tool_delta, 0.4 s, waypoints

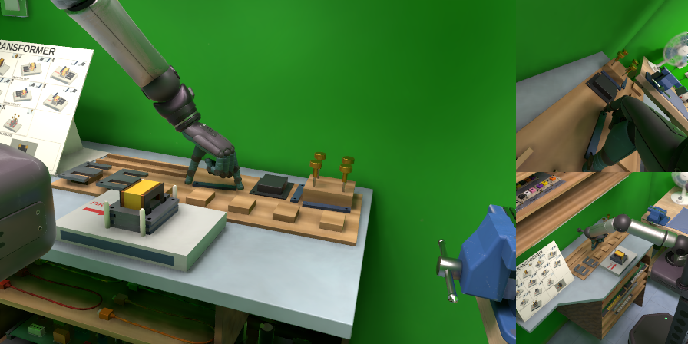R -70 340 848, 1 100 0, 99 -1 -13, 70, tips 15 -12 123, 15 102 125, 6 44 74, -10 41 66, -21 39 59. Base. Camera 361, 2 34 94, 100 -6 0

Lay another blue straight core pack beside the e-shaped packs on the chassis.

R500500500500500500480t500508501i500493501m500500499r500500499l500500500 B500500500
